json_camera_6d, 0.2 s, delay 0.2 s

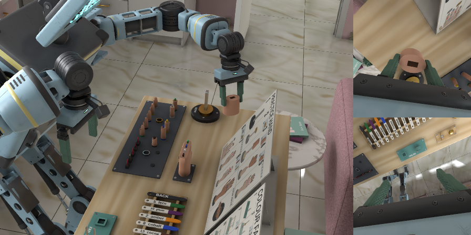R -238 67 1296, -3 83 56, -39 51 -77, 110. L 195 -60 1848, 6 92 39, -89 23 -39, 57. Base. Camera 1100, 3 -83 -56
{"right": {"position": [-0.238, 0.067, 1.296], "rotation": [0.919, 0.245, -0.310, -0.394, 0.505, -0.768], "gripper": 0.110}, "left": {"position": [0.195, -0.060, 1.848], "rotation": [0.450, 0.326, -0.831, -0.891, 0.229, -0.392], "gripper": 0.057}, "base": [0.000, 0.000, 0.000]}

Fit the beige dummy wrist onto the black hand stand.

{"right": {"position": [-0.238, 0.067, 1.296], "rotation": [0.918, 0.246, -0.310, -0.394, 0.505, -0.768], "gripper": 0.110}, "left": {"position": [0.169, -0.098, 1.861], "rotation": [0.684, 0.243, -0.687, -0.721, 0.368, -0.587], "gripper": 0.047}, "base": [0.000, 0.000, 0.000]}
